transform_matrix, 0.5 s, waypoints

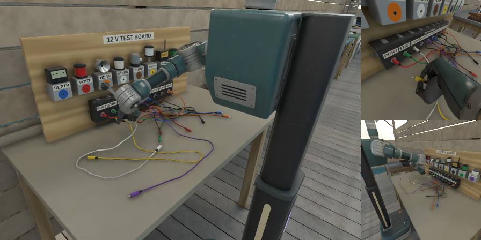R 560 28 79, 42 17 -89, 36 -93 -1, 0, tips 18 35 106, 19 56 108, 6 45 62, -10 44 56, -23 42 51. Base. Camera -169 574 557, 53 -71 -46, -78 -62 5
matrix: 0.836 0.358 0.417 0.560 0.315 -0.934 0.170 0.028 0.450 -0.010 -0.893 0.079; gripper: 0.000; thumb: 0.018 0.035 0.106; index: 0.019 0.056 0.108; middle: 0.006 0.045 0.062; ring: -0.010 0.044 0.056; little: -0.023 0.042 0.051
base: 0.000 0.000 0.000

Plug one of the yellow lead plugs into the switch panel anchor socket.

matrix: 0.895 0.070 0.441 0.571 0.056 -0.997 0.045 -0.093 0.443 -0.015 -0.897 0.082; thumb: 0.020 0.050 0.097; index: 0.022 0.040 0.098; middle: 0.006 0.046 0.062; ring: -0.010 0.044 0.055; little: -0.023 0.042 0.050
